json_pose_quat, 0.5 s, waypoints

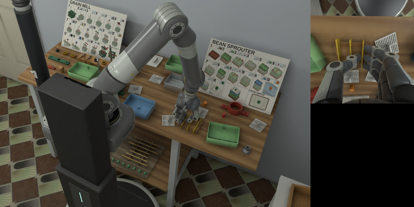R 425 -218 37, 0 5 -100, 0 100 5, 4, tips 0 -15 176, 30 13 178, 0 13 178, -30 14 178. Base. Camera -669 -621 1282, 63 33 -70, 48 -87 2
{"arm": {"position": [0.425, -0.218, 0.037], "rotation": [0.001, 0.000, 1.000, 0.025], "gripper": 0.004, "thumb": [0.000, -0.015, 0.176], "index": [0.030, 0.013, 0.178], "middle": [0.000, 0.013, 0.178], "ring": [-0.030, 0.014, 0.178]}, "base": [0.000, 0.000, 0.000]}

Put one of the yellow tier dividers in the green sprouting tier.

{"arm": {"position": [0.427, -0.217, 0.055], "rotation": [0.002, 0.000, 1.000, 0.026], "gripper": 0.000, "thumb": [0.000, -0.012, 0.176], "index": [0.030, 0.008, 0.178], "middle": [0.000, 0.008, 0.178], "ring": [-0.030, 0.011, 0.178]}}
